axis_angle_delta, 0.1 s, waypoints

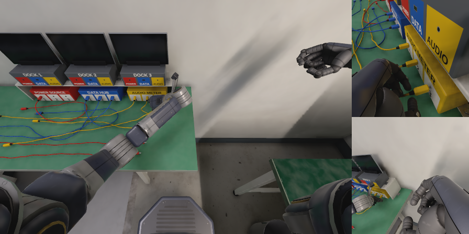R 480 -384 1142, -16 81 -56, 98 20 0, 11, tips 17 29 107, 18 66 108, 6 43 74, -10 40 66, -22 39 60. L 623 89 827, 51 0 -86, -1 -100 0, 6, tips 18 -32 107, 18 -61 108, 6 -44 74, -10 -40 66, -21 -39 59. Base. Head 0 54. Camera 107 -2 1411, 59 0 -81, 0 -100 0

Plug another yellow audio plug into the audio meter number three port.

right position: 0.0 0.0 0.0; rotation: 0.38 -0.34 0.86 0.3; gripper: 1.2; thumb: 0.0 0.0 0.0; index: 0.0 -0.1 0.0; middle: 0.0 0.0 0.0; ring: 0.0 0.0 0.0; little: 0.0 0.0 0.0
left position: 0.0 0.0 0.0; gripper: 0.0; thumb: -0.1 -0.5 -0.1; index: 0.0 0.5 0.0; middle: 0.0 0.0 -0.2; ring: 0.0 -0.1 0.0; little: 0.0 0.0 0.0
base: 0.0 0.0 0.0
head: -0.2 -0.1
